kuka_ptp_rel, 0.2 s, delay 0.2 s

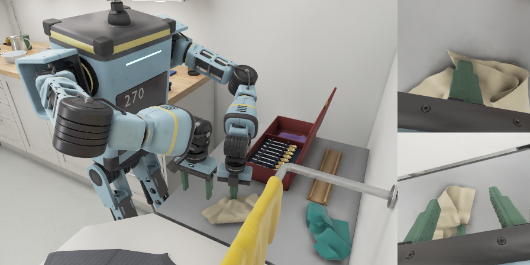R joints 108 33 -117 115 86 -67 -8, 375 -137 148, 0 0 -100, -100 0 0, 70. L joints 80 13 -103 83 72 -71 1, 422 29 17, 0 0 -100, 96 29 0, 0. Torso joints 510. Base. Camera 747 -718 750, -45 73 -50, 86 51 -2

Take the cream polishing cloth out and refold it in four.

L: PTP_REL {A1 0.91, A2 0.76, A3 0.53, A4 1.68, A5 0.49, A6 -1.00, A7 0.50}
